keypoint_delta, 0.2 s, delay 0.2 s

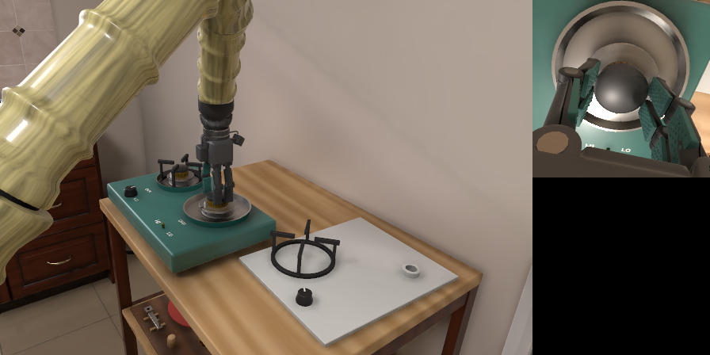R -109 482 991, 0 100 -1, 49 -1 -87, 57. Camera 602, 1 40 91, 100 -3 0

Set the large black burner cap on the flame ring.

R499502500489501520511500481
